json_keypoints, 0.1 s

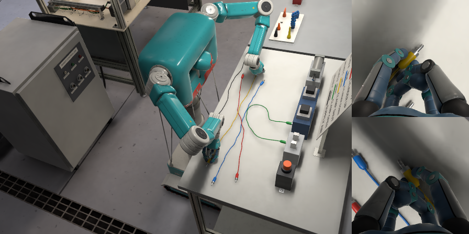R 270 -324 15, 0 -54 -84, 3 84 -54, 0, tips 0 15 98, 11 0 126, 0 -16 75, -11 0 125. L 298 365 16, 4 54 -84, 4 84 54, 0, tips 0 -15 98, 14 0 128, 0 15 76, -7 0 123. Base. Camera 754 -1122 1437, -41 52 -75, 88 45 -16
{"right": {"points": [270.7, -258.4, 115.8, 270.1, -332.0, 20.4, 270.6, -315.2, 9.6], "thumb": [0.0, 15.2, 98.0], "index": [11.5, 0.0, 125.7], "middle": [0.0, -15.6, 75.4], "ring": [-11.1, 0.0, 125.4]}, "left": {"points": [293.3, 300.0, 117.0, 298.2, 373.6, 21.8, 297.3, 356.9, 10.9], "thumb": [0.0, -15.3, 97.8], "index": [14.2, 0.0, 127.7], "middle": [0.0, 15.2, 75.6], "ring": [-6.7, 0.0, 122.8]}, "base": [0.0, 0.0, 0.000]}

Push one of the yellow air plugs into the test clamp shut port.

{"right": {"points": [271.1, -258.5, 115.1, 270.4, -332.1, 19.8, 270.9, -315.3, 8.9], "thumb": [0.0, 23.8, 85.2], "index": [-1.1, 0.0, 120.2], "middle": [0.0, -17.4, 79.7], "ring": [3.0, 0.0, 118.8]}, "left": {"points": [292.3, 301.6, 114.1, 297.0, 375.1, 18.9, 296.2, 358.4, 8.0], "thumb": [0.0, -23.0, 84.8], "index": [3.3, 0.0, 123.3], "middle": [0.0, 17.2, 79.4], "ring": [6.5, 0.0, 114.7]}}
